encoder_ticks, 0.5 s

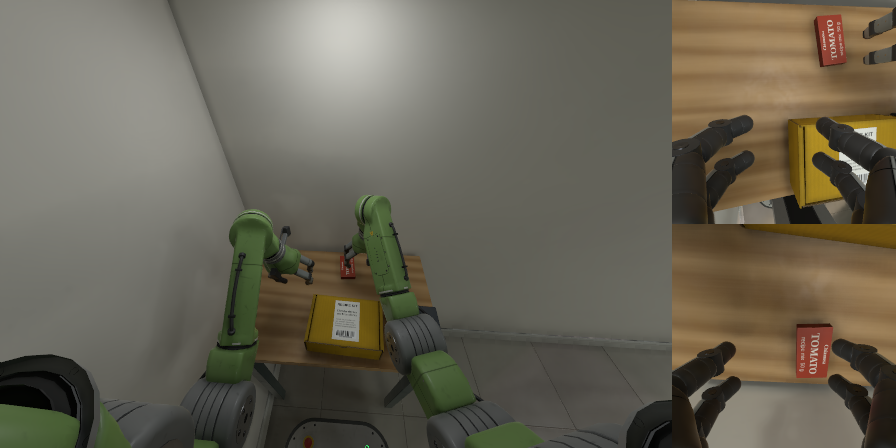R joints -16 16 43 59 122 143 44, 588 -61 979, 11 1 -99, -8 100 0, 85, tips 18 -51 146, 18 51 147, -18 50 147, -18 -50 147. L joints -1 -34 90 69 69 -143 147, 477 142 1040, 22 -21 -95, -11 -98 18, 55, tips 18 36 147, 18 -36 147, -18 -36 147, -18 36 147. Torso joints 757. Base. Camera 116 6 1607, 72 4 -70, 6 -100 0
1870,2225,2536,2715,3440,3676,2550,85,18,-51,146,18,51,147,-18,50,147,-18,-50,147,2039,1663,3066,2830,2830,420,3726,55,18,36,147,18,-36,147,-18,-36,147,-18,36,147,757,0,0,2048

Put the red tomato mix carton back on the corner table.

1975,2003,2880,2665,3273,3884,2271,86,18,-51,146,18,51,146,-18,51,147,-18,-51,147,2039,1664,3065,2830,2829,420,3726,55,18,36,147,18,-36,147,-18,-36,146,-18,36,146,757,0,0,2048
